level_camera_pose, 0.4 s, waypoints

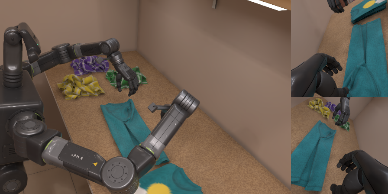R 122 674 885, -1 100 7, -17 -7 98, 44, tips 15 17 124, 21 77 125, 4 76 125, -12 77 122, -28 79 110. L -54 703 1194, -1 100 1, -85 -1 53, 44, tips 15 -17 125, 21 -76 126, 4 -76 125, -13 -77 122, -28 -79 109. Base. Camera 844, 3 52 85, 100 -6 0
R530669471499600507483493598044t500500500i500500500m500500500r500500500l500500500 L486676549499600501415499553044t500500500i500500500m500500500r500500500l500500500 B500500500

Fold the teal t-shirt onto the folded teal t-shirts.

R531679471498600507468493594045t500499500l500501500 L489679512498600503437497578044m500499500
